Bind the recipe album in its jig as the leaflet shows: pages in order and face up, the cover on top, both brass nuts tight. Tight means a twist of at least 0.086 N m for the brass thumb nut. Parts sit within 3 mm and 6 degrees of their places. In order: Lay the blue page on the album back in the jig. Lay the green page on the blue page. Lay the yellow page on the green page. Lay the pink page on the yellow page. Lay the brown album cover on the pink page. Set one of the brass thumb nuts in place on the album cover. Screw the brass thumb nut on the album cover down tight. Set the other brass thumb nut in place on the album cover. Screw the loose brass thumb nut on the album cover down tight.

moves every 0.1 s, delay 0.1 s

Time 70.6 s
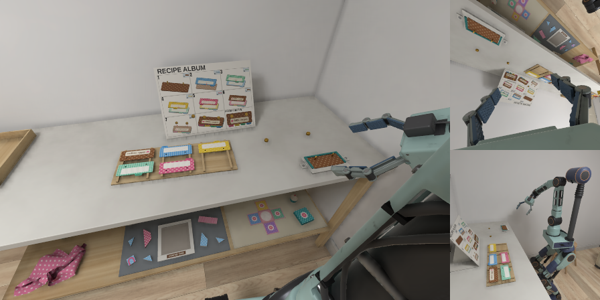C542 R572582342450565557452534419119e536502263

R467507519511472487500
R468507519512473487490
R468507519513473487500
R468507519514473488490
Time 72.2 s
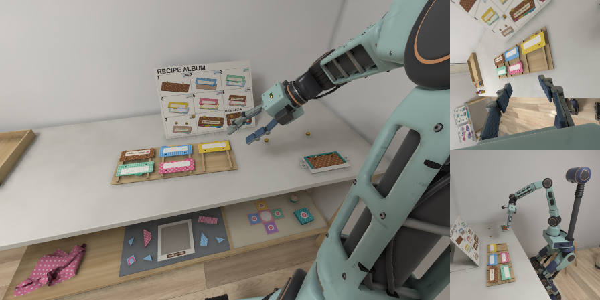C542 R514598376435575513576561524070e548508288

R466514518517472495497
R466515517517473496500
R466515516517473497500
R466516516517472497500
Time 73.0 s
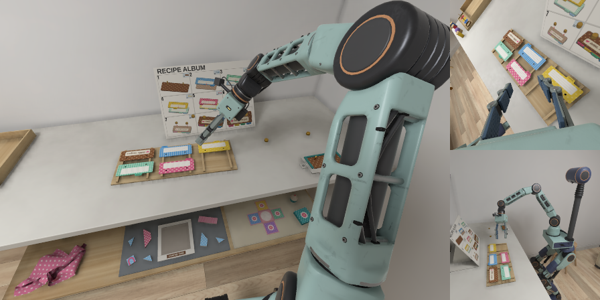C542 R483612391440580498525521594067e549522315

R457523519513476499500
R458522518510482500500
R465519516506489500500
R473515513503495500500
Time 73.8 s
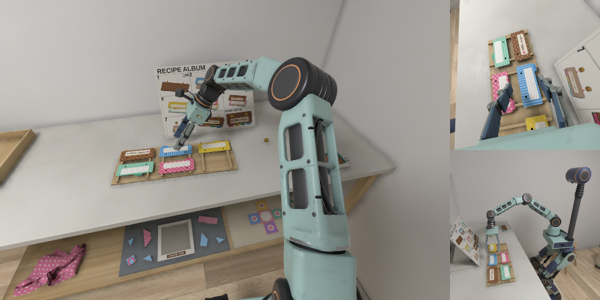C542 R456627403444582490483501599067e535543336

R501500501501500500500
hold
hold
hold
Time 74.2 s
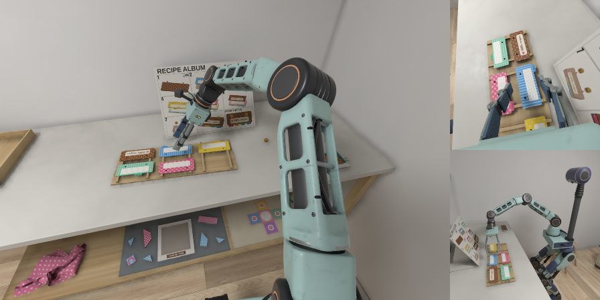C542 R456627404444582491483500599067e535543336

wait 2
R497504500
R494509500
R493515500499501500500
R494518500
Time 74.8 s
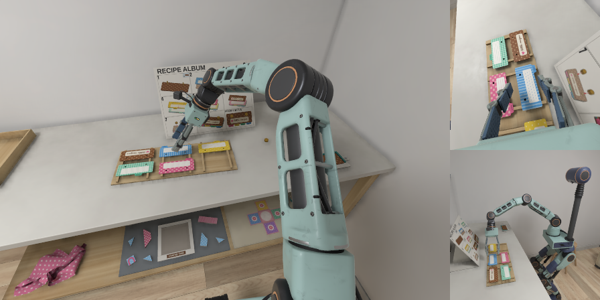C542 R454630404444582490484500599067e534544337

R496517500
R498513500
R499508500
R499505500
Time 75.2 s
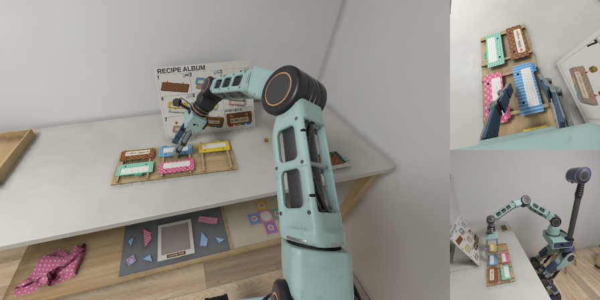C542 R453636404444582490484501599067e533547339

R500502500
hold
R500500500500500500484
hold
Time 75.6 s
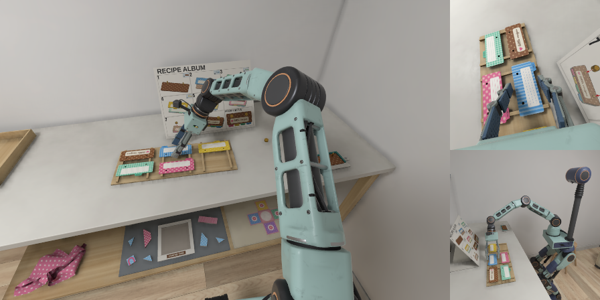C542 R453637404444582490484501599067e533548339

R500500500
hold
hold
hold
R500499500500500500494
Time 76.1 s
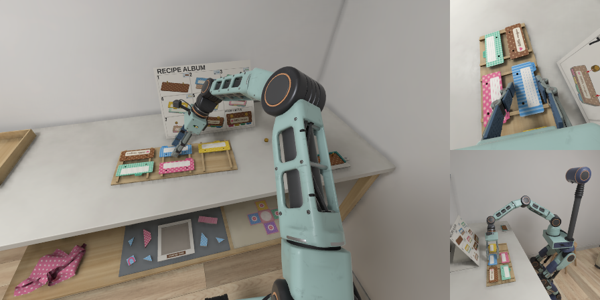C542 R453637404444582490484501599055e533548339

R500497500
R500494500
R500489500
R500484500
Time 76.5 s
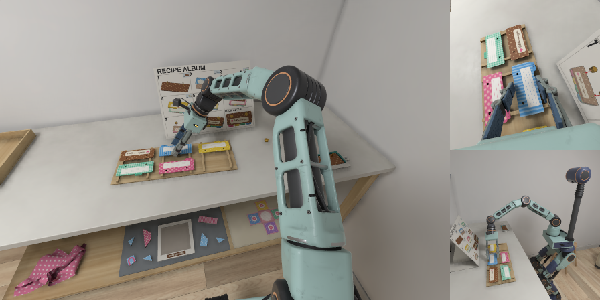C542 R453635404444582490484501599055e533547339

R500483500
R500486500
R500492500
hold
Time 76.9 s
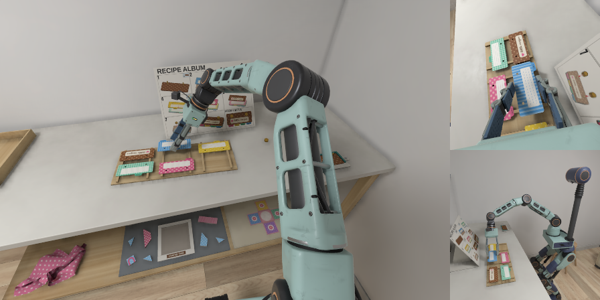C542 R453629404444582491484501599055e533545337

hold
hold
hold
R506499500
R515497499500501500500
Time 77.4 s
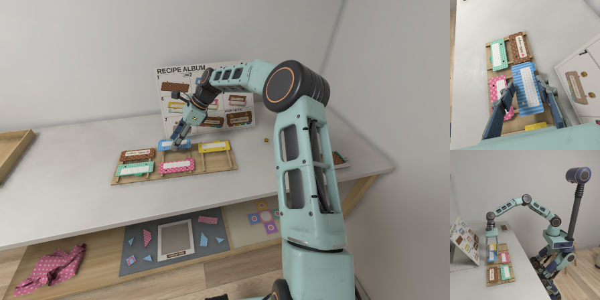C542 R453629404444582490484501599055e533544337

R528494499500505500500
R540493499500510500500
R550491499500519500500
R554491498500527499500
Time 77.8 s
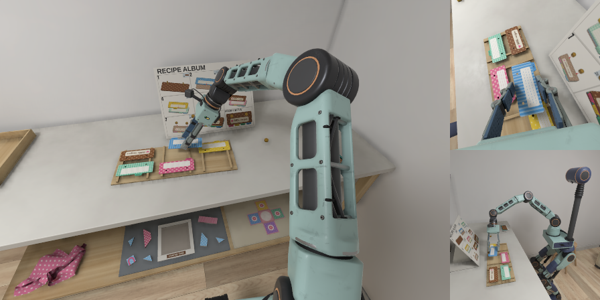C542 R467626403443582497496500600055e541539333

R554491497499532498500
R550493498498533497500
R549495499498533497500
R547495498498533497500
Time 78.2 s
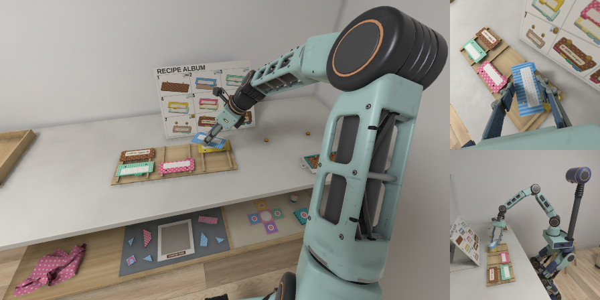C542 R490622403450583523543501590055e549523315

R547495498498533497500
R547495497498533497500
R548495497498533498500
R548496496498533498500
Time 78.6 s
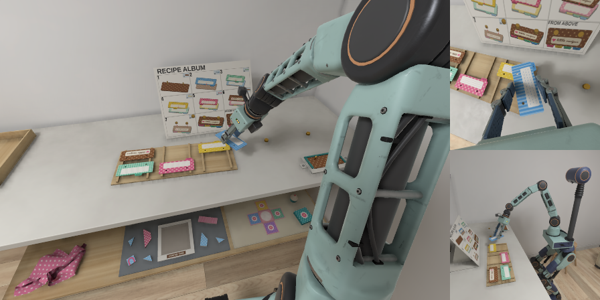C542 R508620402466585540578501563055e544512301

R547498496498533499500
R546498496499534499500
R547499495500534500500
R547500494501533500500
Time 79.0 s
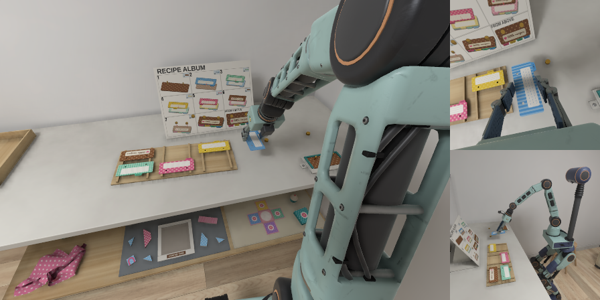C542 R529619400491586550598501517055e536508293

R546502494501533499500
R546504493501534499500
R546506492501534498500
R546507491501533497500
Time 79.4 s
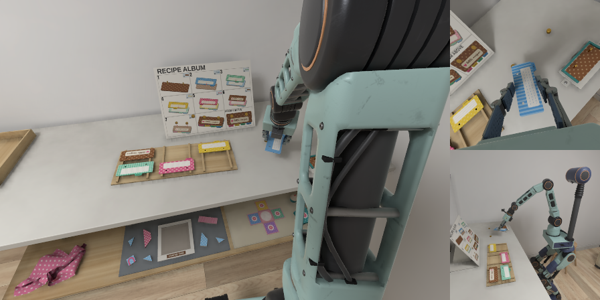C542 R552620397519585549592502461055e527508292

R546507491502534497500
R547508490502534497500
R548508489501534497500
R548509489500533497500
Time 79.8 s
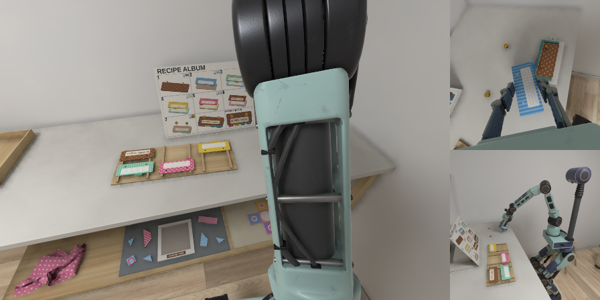C542 R572622392543583535562501421055e516513299

R549510489500529498500
R549511489500524499500
R542510490500515500500
R533508492500507500500
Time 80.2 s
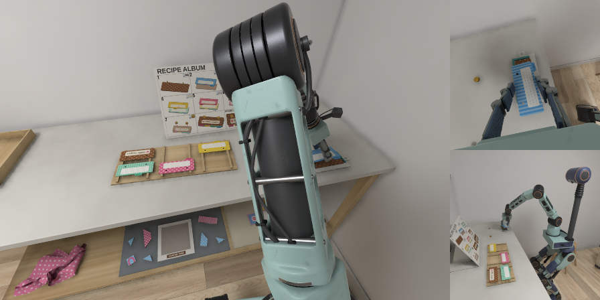C542 R593627387555582515526500403055e512522313

R522506494500503499500
R513504497
R505502499
hold
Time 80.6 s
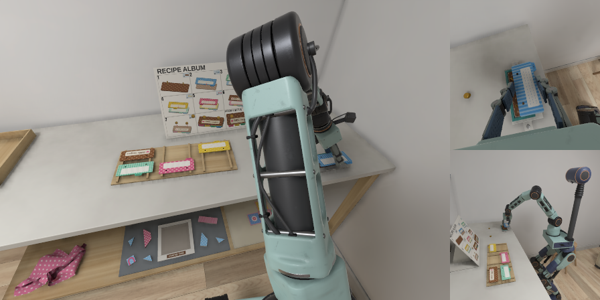C542 R602629385556582512521500402055e516525318

hold
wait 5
R499500504
R497501508
R496503511
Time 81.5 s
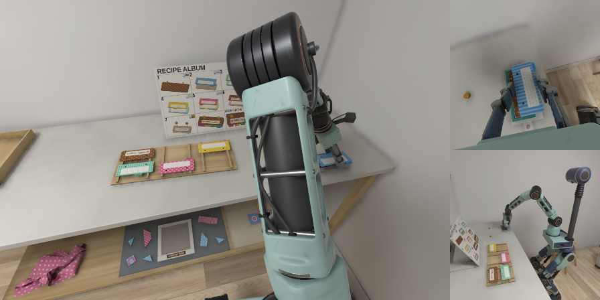C542 R602629386556582513522500402055e516525318

R496505511
R497506508500499500500
R498507504
R500505501
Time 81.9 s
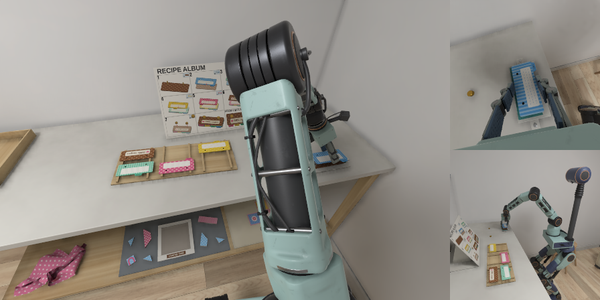C542 R600631390556582512522500402055e515528321

R500504500
hold
hold
hold
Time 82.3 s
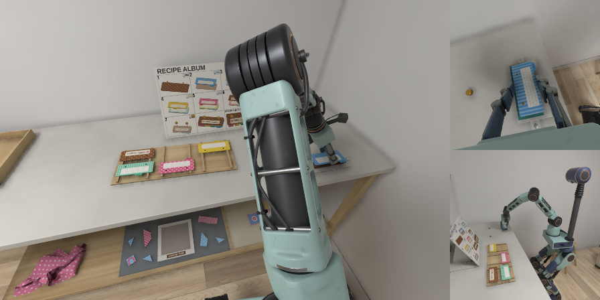C542 R600633391556582513522500403055e515528322

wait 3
R500501500
R500502500
R501503500
R501503500
R500502500
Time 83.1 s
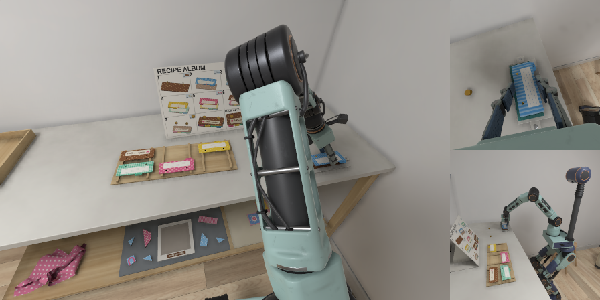C542 R600634390556582513522500403055e515529322

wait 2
R500500500
hold
R500502500
R500504500500501500510
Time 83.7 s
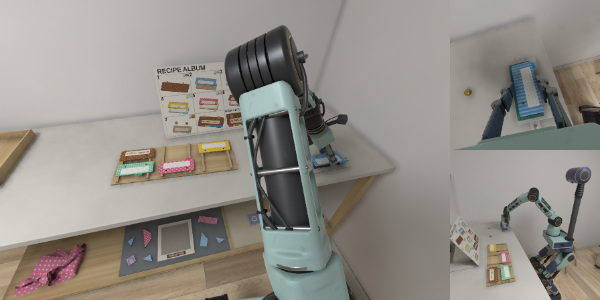C542 R600634391556582513522500403055e515529323

R500503500500501500509
hold
hold
R500499500
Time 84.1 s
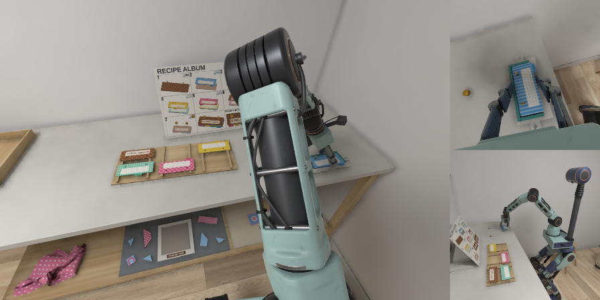C542 R600635390556582512522500402064e515530323

R500493500
R498486500
R488477500500499500500
R475473500500497500510
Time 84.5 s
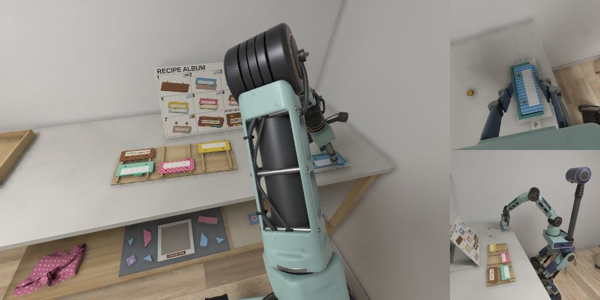C542 R599631390556582512522500402064e515528322

R457477501500494500500
R443485501500490500519
R436491501500486499500
R436493500500483500518
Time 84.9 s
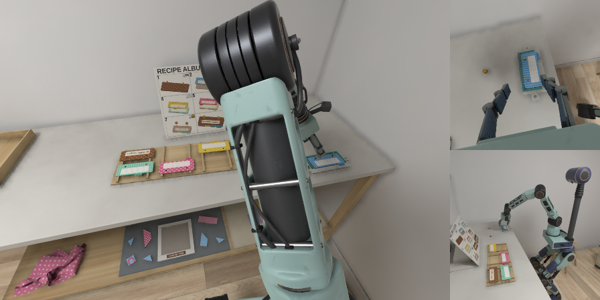C542 R582622391555582518531501405080e508521310

R437495501499483500500
R436496500499483500518
R435496500499482500500
R437496500500482501518
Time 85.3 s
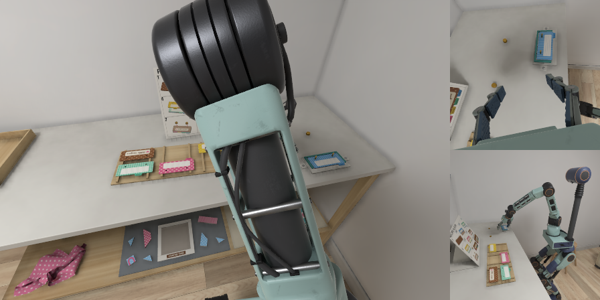C542 R554620391549581531554500416103e501516297

R437497499500482501500
R435497499500482501518
R436498498499483500500
R436500497499482500511
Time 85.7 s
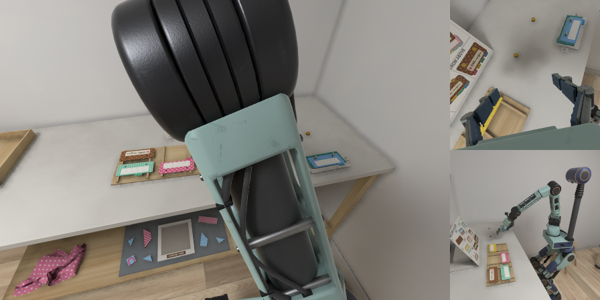C542 R522618391537581545577500436131e499513286

R435500497500482501500
R436500496500483501500
R435502495500482501500
R435503495500482500500
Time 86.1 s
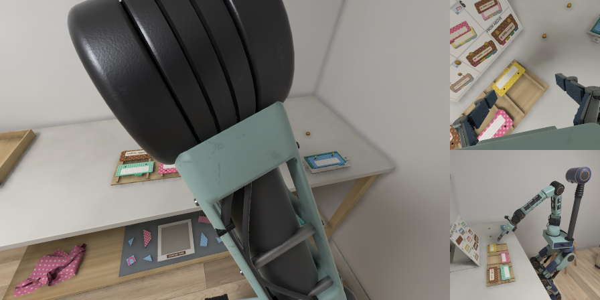C542 R497618389526582552590500456137e496512281

R437505494500483500500
R437507492500483501500
R438508491500483501500
R436507491500483501500
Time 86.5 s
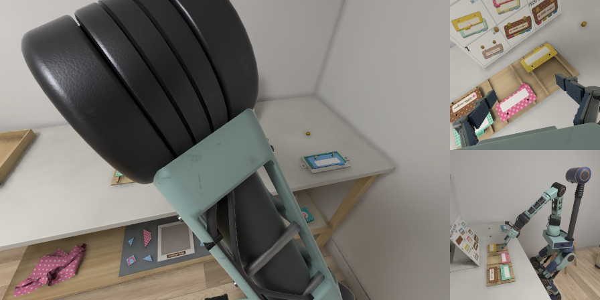C542 R466621386510582557599500484137e492514280

R436509490500483500500
R438509490500484501500
R441511491500486501500
R447511492500490501500
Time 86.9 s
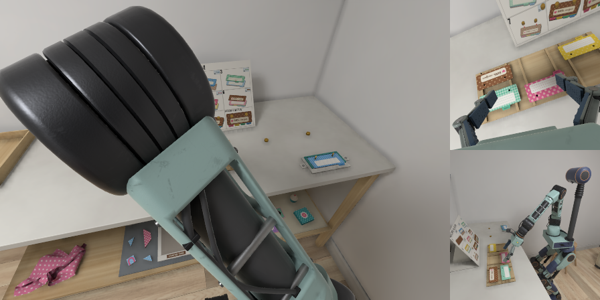C542 R438625381496582557600500508137e485518281

R456511493500494501500
R466510495500497501500
R478508497
R487506498
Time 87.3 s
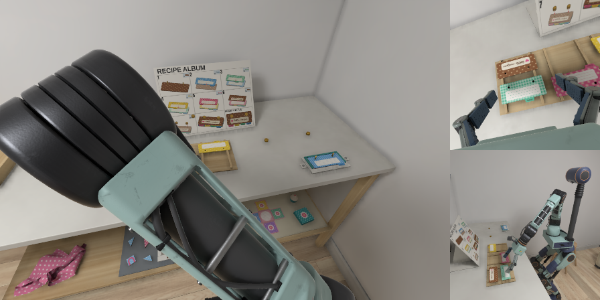C542 R420629379491582557599500516137e477525283

R495503499
hold
hold
hold
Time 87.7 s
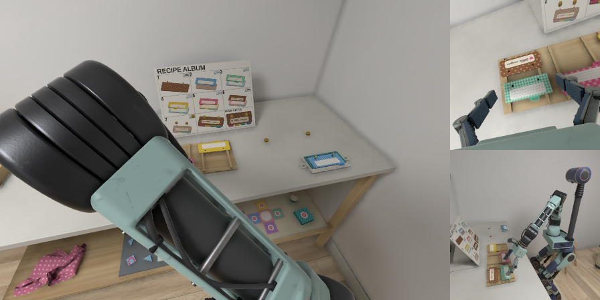C542 R418631378491582557599500516137e474527283

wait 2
R499504503
R498508506
R498513508
R498515507
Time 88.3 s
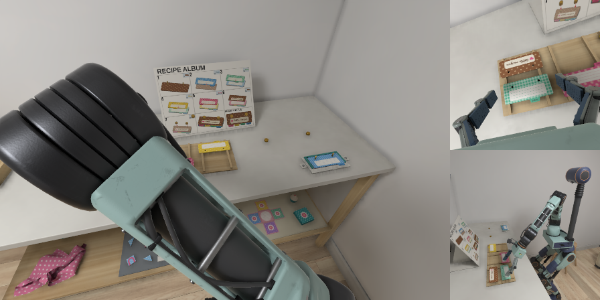C542 R418632380491582557599500516137e473528284

R499514505
R500512502
R500508500
R500505500
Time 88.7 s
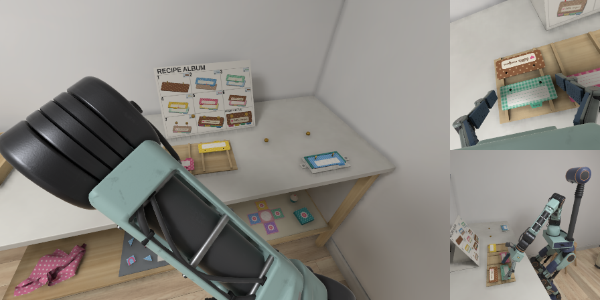C542 R417638382491582557599500516137e471532286

R500502500
hold
hold
R500500500500500500487
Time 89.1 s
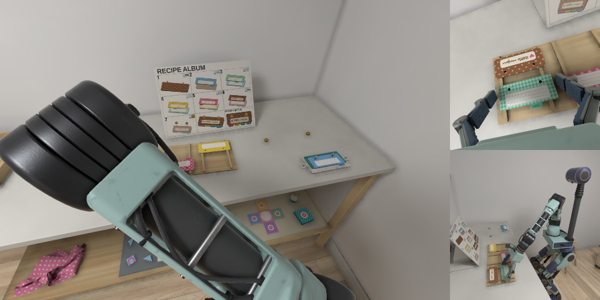C542 R417640382491582557599500516137e470532286

hold
hold
hold
R500500500500500500493
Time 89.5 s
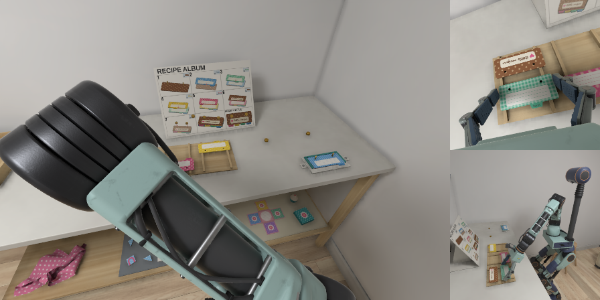C542 R417640382491582557599500516128e470532286

hold
R500499500
R500497500
R500494500
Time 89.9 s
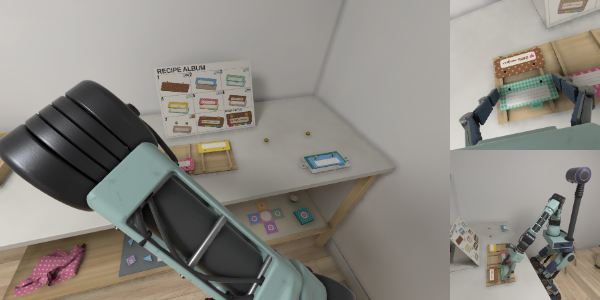C542 R417639382491582557599500516128e470532286

R500489500
R500484500
R500483500
R499486500
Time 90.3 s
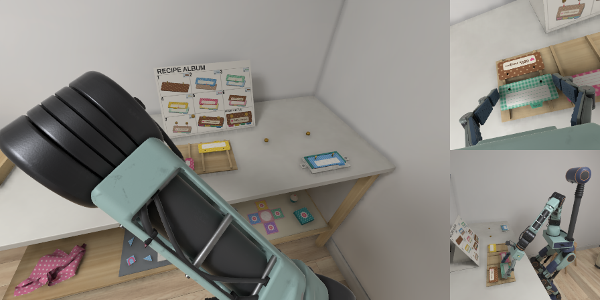C542 R417634382491582557599500516128e472530286

R499492500
hold
hold
hold
R506499501
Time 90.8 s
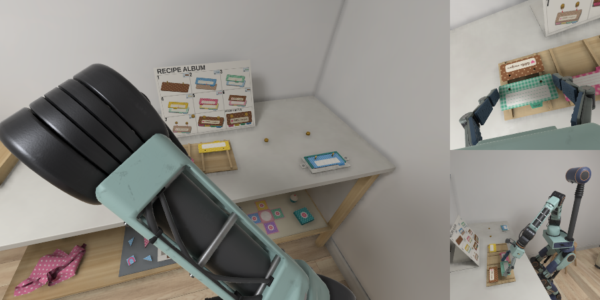C542 R417631382491582557599500516128e474528285

R514498502
R527496504
R538495506
R549493508499500499500
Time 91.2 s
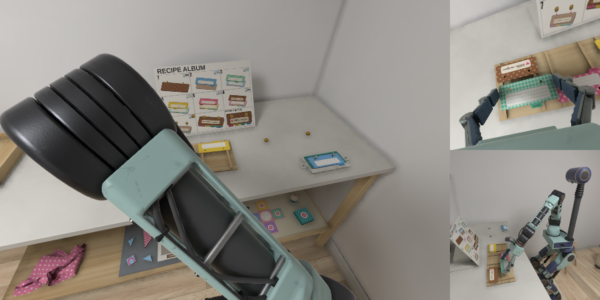C542 R423630383491582557599500516128e477526285

R557492509
R560491510498499499500
R561492509496499499500
R560493508495500499500
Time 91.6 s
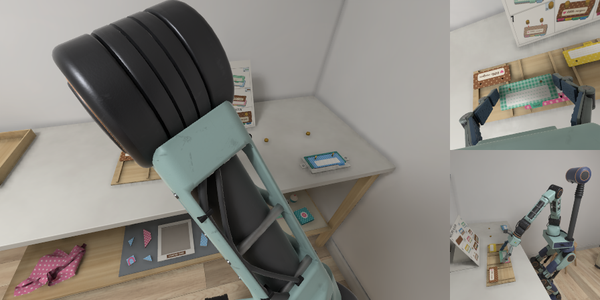C542 R447627387491583556599500517128e491517287

R560493508494500499500
R560493508493499499500
R561494508493499499500
R561495508494499498500
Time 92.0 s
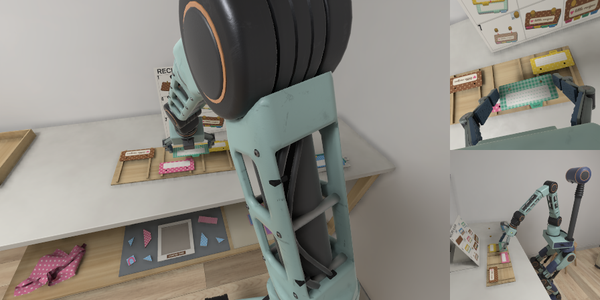C542 R470624390491586549598500518128e509511291

R561496508496500498500
R562497508497500499500
R561498506
R561498506501499499500
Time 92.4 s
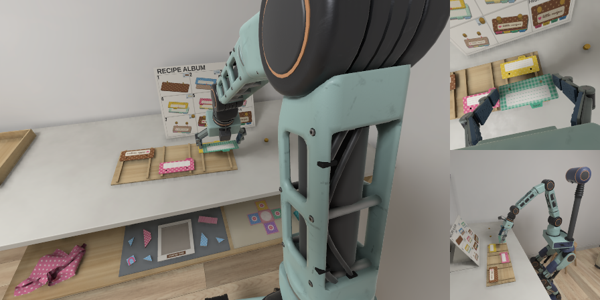C542 R500622393492590542598500519128e523509293

R562499505503499500500
R563500505504500500500
R563502504505500500500
R561504503506499500500
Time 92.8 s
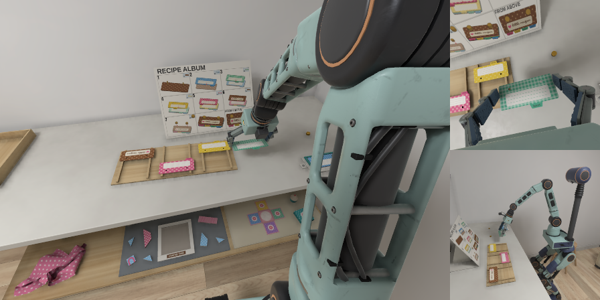C542 R527622396491589545598500520128e534508292

R562507502506499501500
R562508501506499501500
R562508500506499501500
R562508500
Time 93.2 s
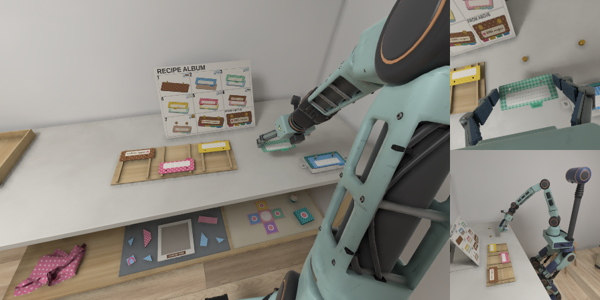C542 R554624397488585552598500522128e548510293

R562508500503500500500
R556509501
R551509500
R542508500
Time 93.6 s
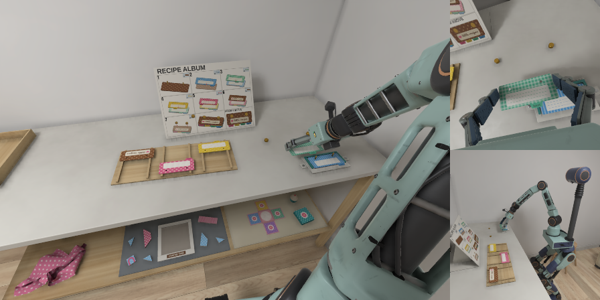C542 R580628397487582556597500523128e564515294

R533507500
R522506500
R513504500
hold
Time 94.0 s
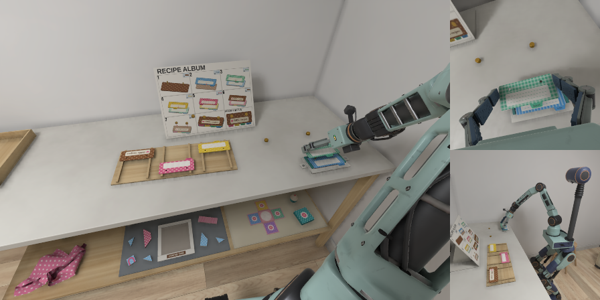C542 R595631397487582556597500523128e572519295

R501500500
hold
hold
R500500500500499500500
hold
